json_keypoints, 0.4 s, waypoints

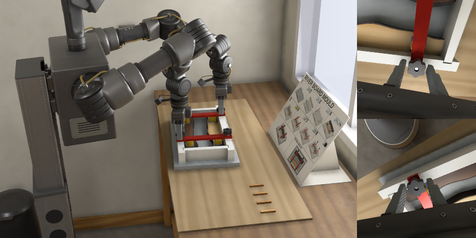R 399 11 988, 0 0 -100, 40 92 0, 42. L 621 168 989, 0 0 -100, 31 95 0, 42. Base. Camera -15 -1609 1904, 22 86 -45, 96 -26 -4
{"right": {"points": [398.8, 11.2, 1108.2, 386.1, -17.6, 988.2, 411.3, 39.6, 988.1]}, "left": {"points": [621.2, 167.6, 1108.6, 631.1, 197.5, 988.7, 611.9, 138.1, 988.5]}, "base": [0.0, 0.0, 0.000]}

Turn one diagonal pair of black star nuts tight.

{"right": {"points": [399.1, 11.6, 1108.1, 388.8, -18.1, 988.2, 409.3, 40.9, 988.1]}, "left": {"points": [620.8, 167.0, 1108.4, 628.2, 197.6, 988.5, 614.0, 136.8, 988.4]}}
